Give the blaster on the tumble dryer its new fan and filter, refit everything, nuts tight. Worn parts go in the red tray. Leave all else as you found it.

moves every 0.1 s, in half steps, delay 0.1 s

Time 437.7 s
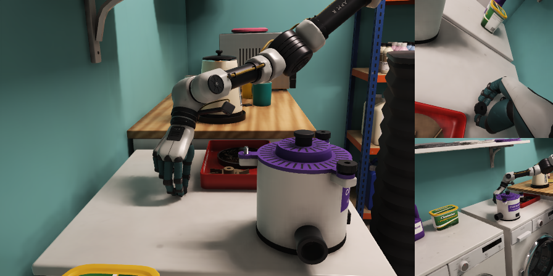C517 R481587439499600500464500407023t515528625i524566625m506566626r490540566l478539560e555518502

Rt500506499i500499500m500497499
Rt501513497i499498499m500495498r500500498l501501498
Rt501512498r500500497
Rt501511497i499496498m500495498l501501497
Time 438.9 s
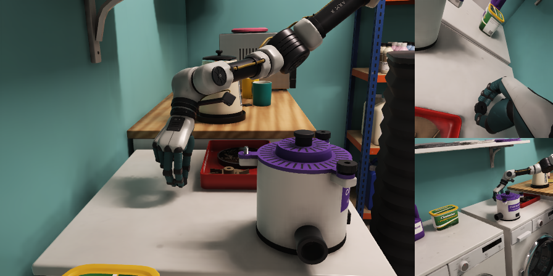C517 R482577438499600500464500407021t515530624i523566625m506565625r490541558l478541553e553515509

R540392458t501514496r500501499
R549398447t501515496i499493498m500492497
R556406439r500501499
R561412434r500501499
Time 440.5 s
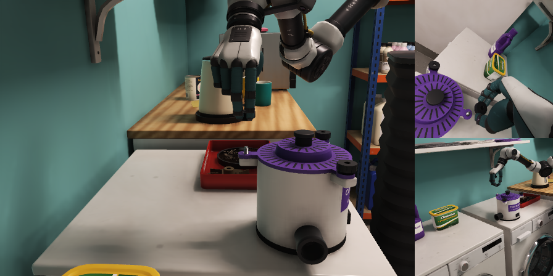C517 R514536398500600500473500404021t515530625i523566625m506565625r490542556l478542551e562521481

hold
hold
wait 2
R504500502
R504504502
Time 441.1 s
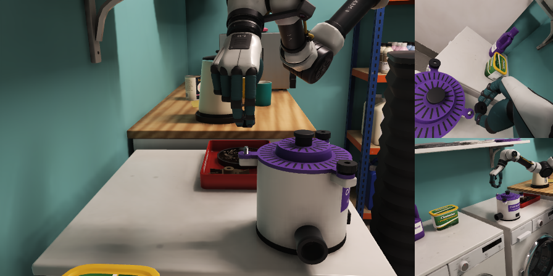C517 R514538398499600500473500404021t515530625i523566625m506565625r490542556l478542551e562521481

R504508502
R502510500
R502510500
R504508500
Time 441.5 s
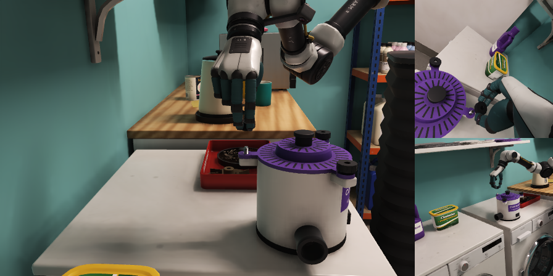C517 R514540398499600500473500404021t515530625i523566625m506565625r490542556l478542551e562522481

R504508502
R504508502
R502508502
R504508500
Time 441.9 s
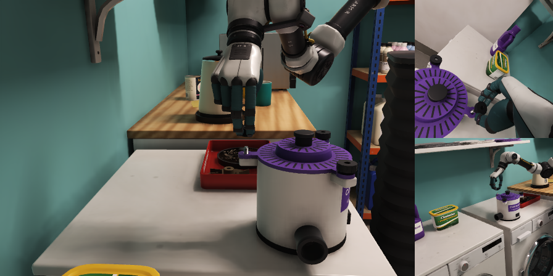C517 R514542399499600500473500404021t515530625i523566625m506565625r490542556l478542551e563522482

R504510500
R504510500
R502510500
R502508502
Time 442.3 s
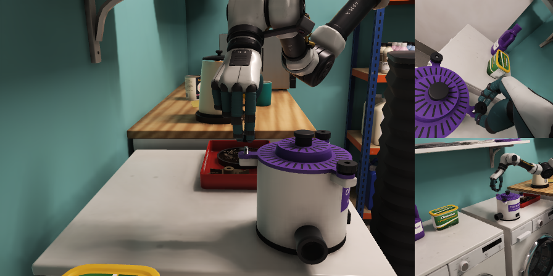C517 R514545398499600500473500404021t515530625i523566625m506565625r490542556l478542551e563523482

R502508502
R504508502
R504510500
R504510500
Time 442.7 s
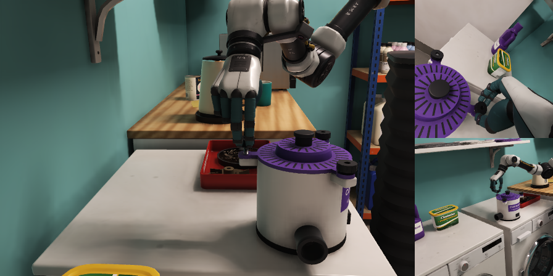C517 R514547399500600500473500404021t515530625i523566625m506565625r490542556l478542551e564524483

R502508500
R502506502
hold
R504496502t500514496i500494499
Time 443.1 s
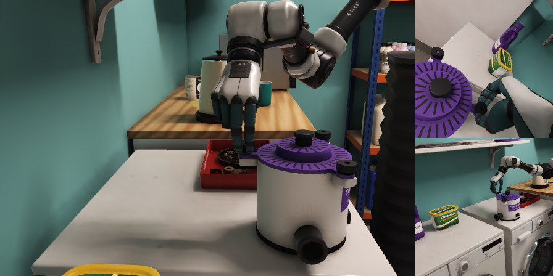C517 R514549398499600500473500404020t515530625i523565625m506565625r490542556l478542551e564524483

hold
hold
hold
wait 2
R504496498500510500500
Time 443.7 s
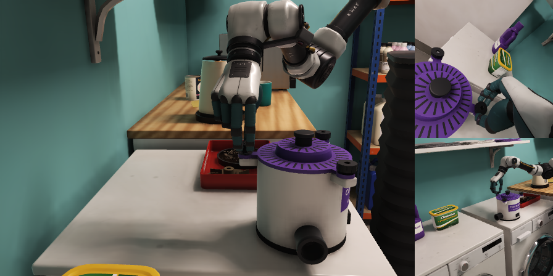C517 R514549398499600500473500404021t515530625i524565625m506565625r490542556l478542551e564524483

R504496498500522498500
R504496498498532498500
R502496498500540500500t503515496
R502498498500568500500
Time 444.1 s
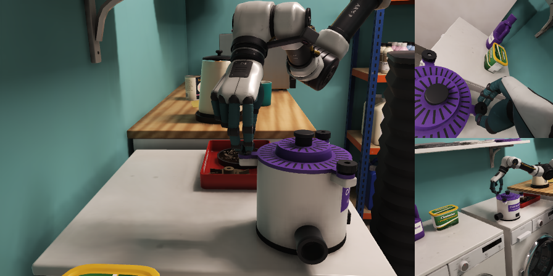C517 R514549398500600500456500410021t514529625i524564625m506565625r490542556l478542551e567526482

R502498498502600500500
R504498498500620500500
R504498498502626500500
R502498498502628502500
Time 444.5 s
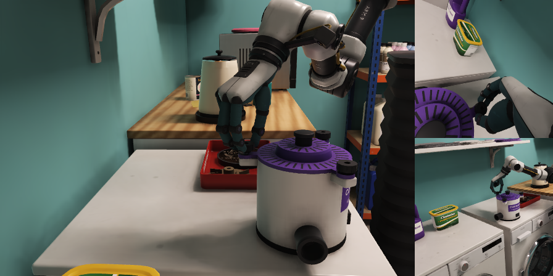C517 R514549398501600499408501460020t514529625i524565625m506565625r490542556l478542551e579530469

R502498500502628500500
R502498500502622502500
R502498500502616500500
R502496500502602500500
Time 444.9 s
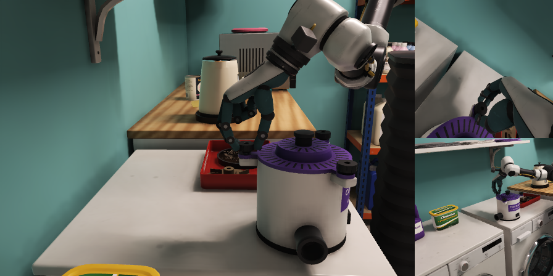C517 R514549398500600499408501539020t514529625i524565625m506565625r490542556l478542551e584519451

R504496502502582500500t503513497i499496499
R504496502502554500500t501505499i500498500m500497499
R504496502500524500500t500499500i500501500m500501500
R504496502500484500500t500497500i500503500m500503500
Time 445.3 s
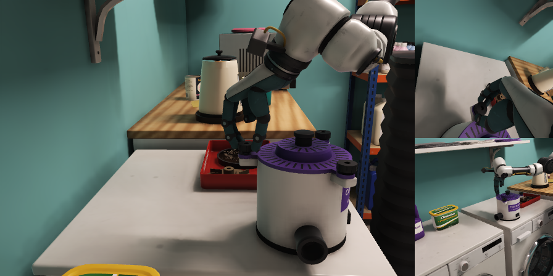C517 R514549398500600500430500572022t514528625i525565626m506566625r490542556l478542551e582507443

R504498502500448500500t500496500i500505500m500504500
R502498502500416500500t500491500i500508500m500508500r500500503l501498502
R502496502498398500500t500494500i499505500m500505500r500499504l501498503
R502496502498388502500r500498507l501498506
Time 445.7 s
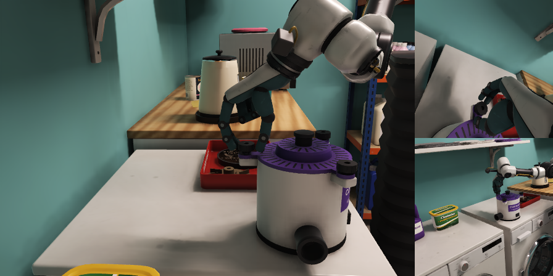C517 R514549398501600500405501532037t514521625i524573625m506573625r490542558l479540553e584521453

R502494502500382502500t501500500
R502494500500376502500r500500504
R502494500500374500500r500500502l500500502
R504496500498374500500r500500502l500500502
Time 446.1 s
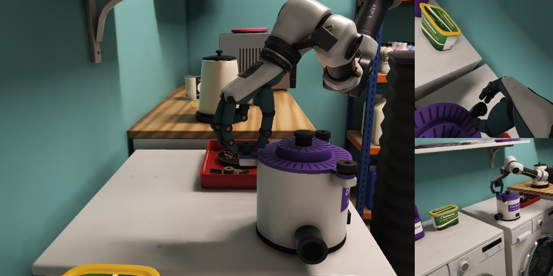C517 R514549398500600501411500454037t515521625i524573625m506573625r490541564l479539558e579530470

R504496502498376500500
R502496502498376500500r500500501
R502494500500380500500
R502494500498386498500t500506500i500495500m500495500
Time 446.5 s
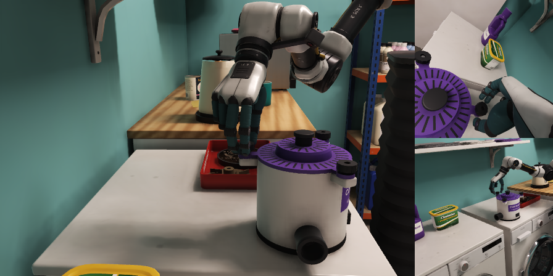C517 R514549398499600501472501404037t515521625i524573625m506573625r490541566l479539559e565525482

R502494500498390498500
R502494500498396498500t500506500i500495500m500495500
R502494500500406498500t500506500i500495500m500495500
R504494500500418500500t500501500i500495500m500495500
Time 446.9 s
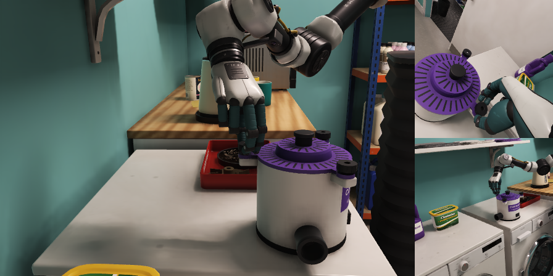C517 R514549398500600500539500408025t515527625i524567626m506567625r490541566l479539559e558513473

R504494500498448500500i500494500m500495500
Rt499504499i500499500m500499500
R504496502500496500500t499511497i500498499m500499499
Rt500517496i499496498m500497498r500500497l501500497
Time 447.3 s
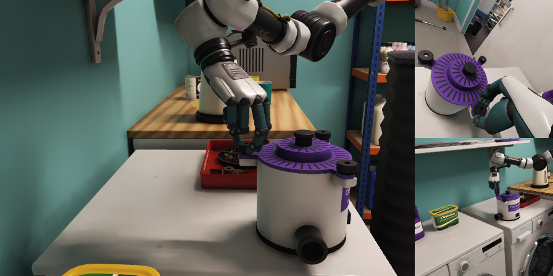C517 R514549398500600500559500419023t516527625i524564626m506564625r490541566l479539559e557506466

Rt500518495i499493498m500494498
R504494500500516500500m500494498r500500497
R504494500500542500500r500500497l501500497
R504496500500570500500
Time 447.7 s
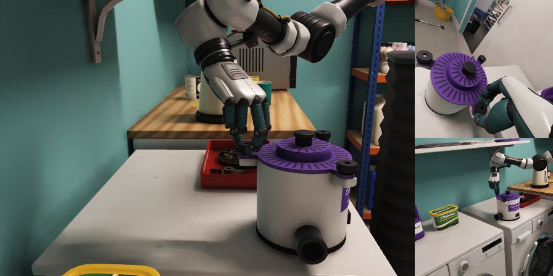C517 R514549398500600500550500413021t516528625i524564625m507564625r490540562l479539556e558510470

R504496500500590500500r500500497l500500498
R504496500500602500500r499500497l500500498
R504496500500608500500
R504496500500612500500
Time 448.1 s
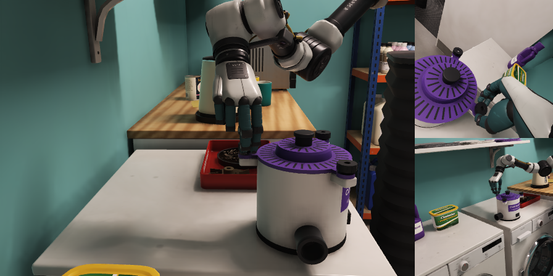C517 R514549398500600500488500401021t514529625i524564625m507565625r490540558l479539553e562522482

R504496500500616500500t503516496m499493497r500501498l500501499
R502496500500624500500
R502496500502626500500
R502496500502628500500t504516496r500501499l500501499
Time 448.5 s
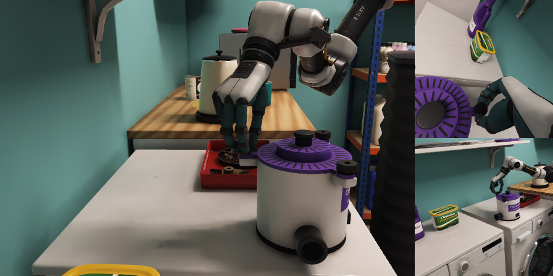C517 R514549398501600499421500438021t515529625i524564626m506565625r490541557l479540552e575530475

R502496500502626500500
R502496500502626500500
R504496500504624500500t503516495r500502499l500501500
R504496500504620500500
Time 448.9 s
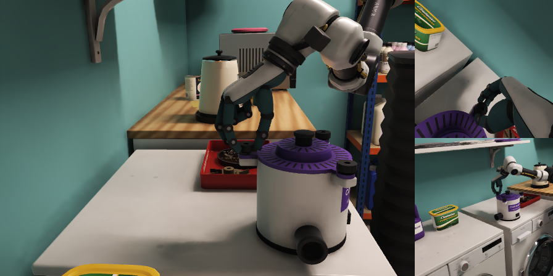C517 R514549398500600499401501515021t515529625i524564626m506565625r490542556l478541551e584524457

R504496500504608500500
R504494502502592500500t503514496m500494498
R504494502502564498500t501506499i499497499m500497499
Rt500499500i500501500m500501500
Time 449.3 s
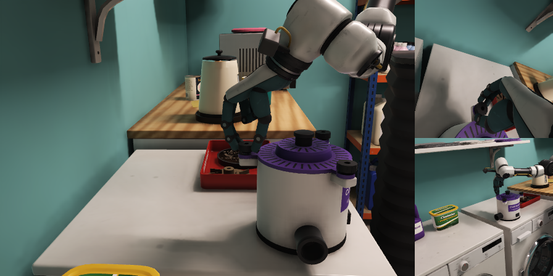C517 R514549398499600499428500569021t515529625i524564626m506565625r490543556l478542551e583509444

R504496502500490498500t500497500i500503500m500502500
R504496502500452500500t501496500i500504500m500504500
R504496504500420500500t501492500i500508500m500508500r500498503l500499501
R504496502500400500500t500494500i500506500m500508500r500499503l501498505
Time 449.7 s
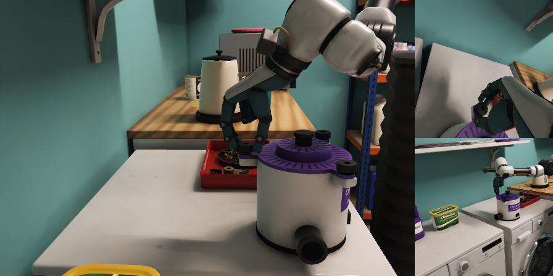C517 R514549398500600500413500550031t515524625i524570626m506570625r490543556l478542551e584516449

R504496502500388500500m500503500r500498506l500499503
R502496502500380502500r500499503l501499505
R502496502500376502500r500497504l501499504
R502496502500374500500r500498503l501499504
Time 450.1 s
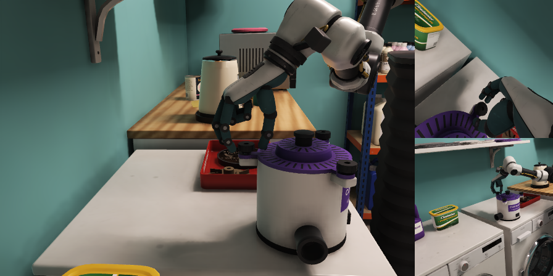C517 R514549398500600500403500476038t515520625i524573626m506574625r490540562l479539557e581529466

R504496500498374500500r500499503l500500502
R504496500498374500500l500500501
R504496500498376500500r500501501
R502494500500382500500r500501501
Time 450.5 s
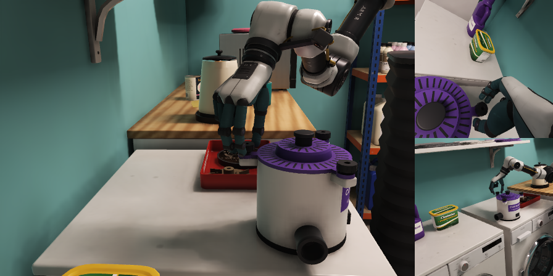C517 R514549398499600501452500412038t515520625i524573626m506573625r490539565l479539559e569527481

R502494502498386498500t500506500i500494500m500495500r500501501
R502494500498390498500
R502494502500394498500t500506500i500494500m500495500
R502494500500404498500t500505500i500494500m500495500
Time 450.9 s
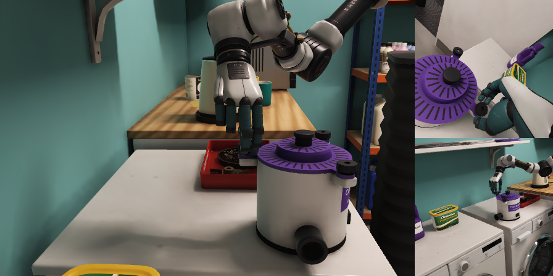C517 R514549398499600501523501403027t515526625i524567626m506568625r490540566l479539559e559516477

R502494500498416498500t500505500i500494500m500495500
R504494500498446500500t500501500i500494500m500495500
Ri500499499m500495500
Rm500494500
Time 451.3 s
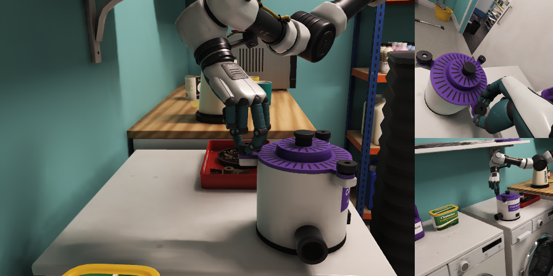C517 R514549398500600500559500419023t516525625i524563626m506563626r490540566l479539559e558506466

Rt499509498i499495499m500498499
Rt499514497i499492499m500497498r500500497l500500498
Rt500515496i499492498m500496497l501500497
Rr500500497
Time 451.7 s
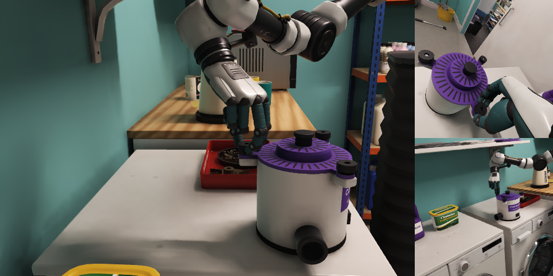C517 R514549398500600500559500419021t516527625i524563626m506563626r491540563l479539558e558506466

R504496502r500500497l501501497
R504496502i498492498m500494498
Rr499500497l500500498
Rr499500497l500500498
Rl500500498
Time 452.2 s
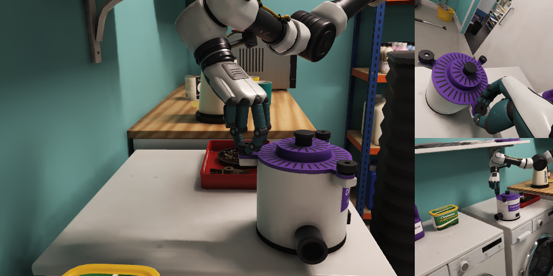C517 R514549398500600500559500419020t516528625i524563626m506563626r490540559l479540554e557506467

Rt500514496m500494497r500501498l500501498
R504496502500512500500i499491497l500501498
R504498502500538500500t500515496r500501499
R504496502500568500500r500501499l500501499
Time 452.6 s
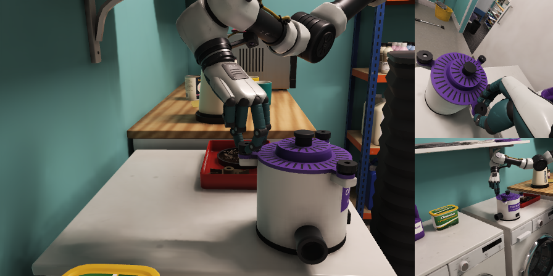C517 R514549398500600500551500414020t515528625i525562626m506563625r490541557l478541552e558509470

R504496504500590500500t502516496m500493498r500501499
R502496502500600500500t503517496i498491498m500492497r500501499
R504498502500608500500r500501499
R504498500500612500500m499491496r500501499
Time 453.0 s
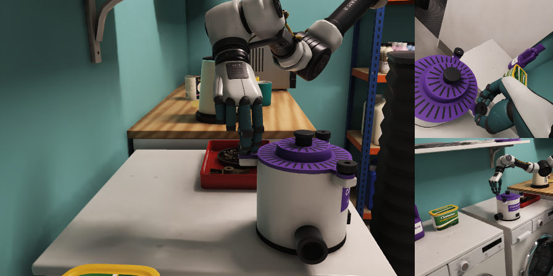C517 R514549398500600500491500400020t515529625i525563626m507564626r490542556l478542551e562522482

R504498500500618500500
R504498500502622500500
R504498502502626500500
R504498502502626500500
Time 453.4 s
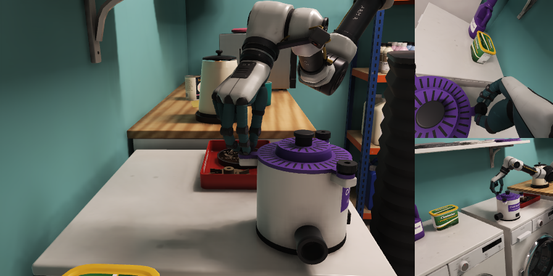C517 R514549398501600499423500437020t515529625i525563626m506564625r490543556l478542551e575530475

R504498502502626500500
R504498502504628500500
R504498502504624500500t503516496i497490497
R504498502504618500500
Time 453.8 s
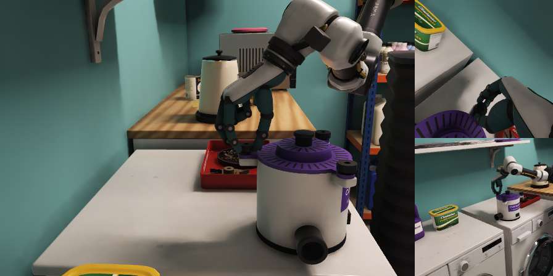C517 R514549398501600499401501514020t516528625i525563626m506564625r490543556l478542551e584524457

R504498502502606500500
R506496503502592500500m500493498
R506496503502564500500t501508498i499495499m500497499
R506496503500534500500t500499500i501500500m500501500
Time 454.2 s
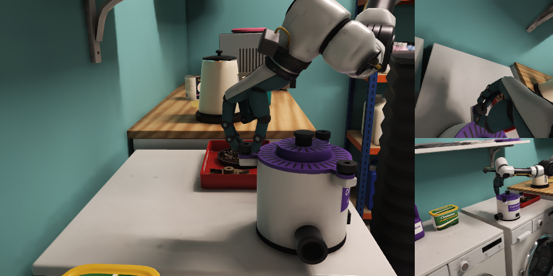C517 R514549398500600500427500569020t517528625i524563626m506563625r490543556l478542551e583509444

R506498503500494500500t500498500i500502500m500502500
R504498502500456500500t500496500i500504500m500504500
R504498502500422500500t499491499i500511499m500510499r500499502l500499502
R502496502498400500500t499493499i499511498r500499503l501497503
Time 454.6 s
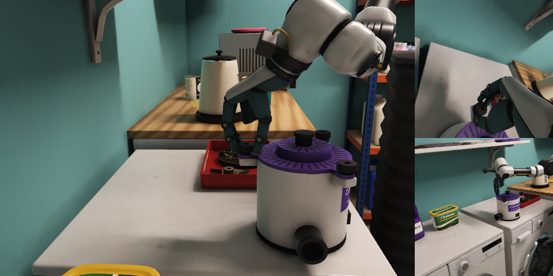C517 R514549398500600500414500552031t516523625i525569626m506569625r490542556l478541551e584516448

R502496502498388500500t499497499i499506499m500504500r500498507l501498505
R502494502500380500500i499500500l500499503
R502496500500376502500l500500502
R502494500500376502500i500498500r500500503l500500502
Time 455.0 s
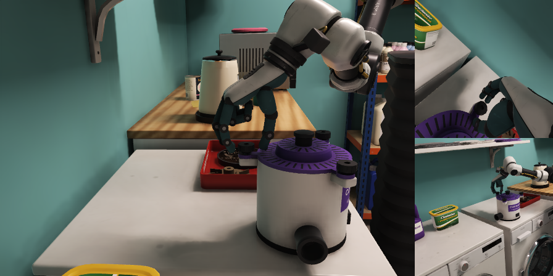C517 R514549398501600500402501478039t516520624i523574625m506573625r490540563l478539556e582529465

R502496500498374500500m501500500
R502494500498374500500r500500502
R502496500498376500500l500500502
R504494500498382500500r500500501
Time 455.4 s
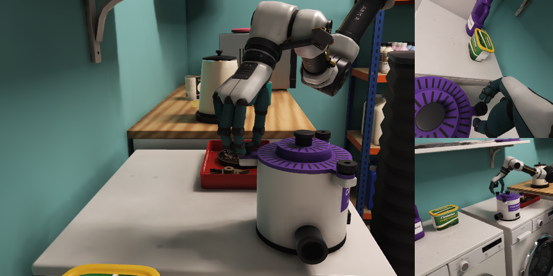C517 R514549398500600501450500413038t516520624i524573625m507573625r490540565l478539558e569527481

R502496502500384498500t499504500i500495500m500495500
R502494502498388498500l501500501
R500494500498394498500t500504500i500495500m500495500
R502494500498404498500t500503500i500495500m500495500
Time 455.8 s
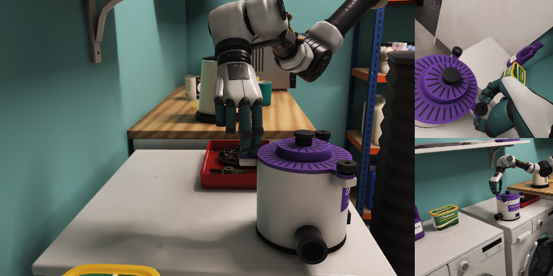C517 R514549398500600500522500402030t515524624i524568625m507568625r490540566l479539560e559517478

R502494500500416500500t500503500i500495500m500495500
R506494501500442500500t500503500i500495500m500495500
R506494503500472500500t500503500i500499500m500501500
Rt500501500i500499500m500499500
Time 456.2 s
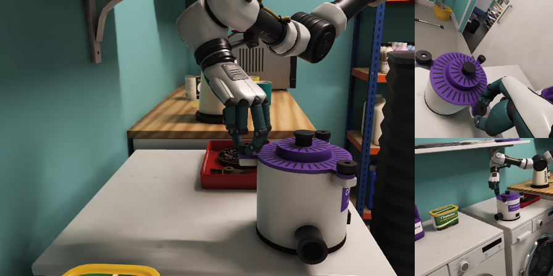C517 R514549398500600500559500419024t515525624i524564626m507564626r490540566l479539560e558506466

Rt501507499i500497499m500497499r500500499l500500499
Rt501512497i499494498m499493497r500500497l500500497
R502498502500512500500t501513497i499492498m499492497
R502496502500538500500t501513497i499492498m499491497r500500497l501500497
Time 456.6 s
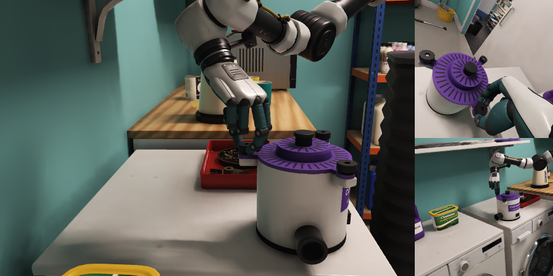C517 R514549398501600500558500418021t515527624i524563625m506564625r490540564l479539557e558507467

R502496502500566502500r500500497
R504496502500588502500m500492497l501501498
R504496502500598500500r500500497l500500498
R504498502500606500500
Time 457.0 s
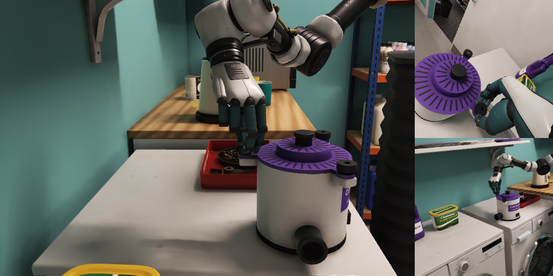C517 R514549398500600500510500401021t514528624i524563625m506564625r491540560l479540555e560519480

R504498502500612500500r499500497l500500498
R504498502500616500500
R504498502500622500500
R504498502502626500500t503513497r500501499l500501499
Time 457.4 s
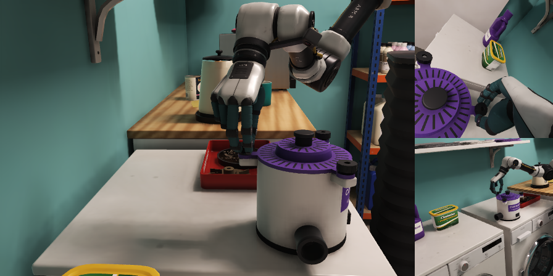C517 R514549398501600499439500421021t514528624i524563625m506564625r490540558l479540553e571528479

R504498502502626500500
R504498502502626500500
R504498502504626500500r500501499l500501499
R504498502504624500500
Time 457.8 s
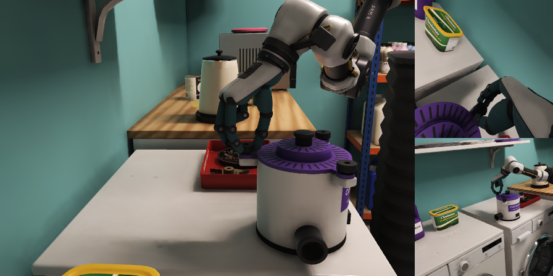C517 R514549398501600498400501491021t516528624i524563625m506564625r490541557l478541552e582528463

R506498503504620500500
R506496503502608500500t501513496r500502499
R506496503502594500500
R506496503502568500500t500507499i499496499m500496499r499500500
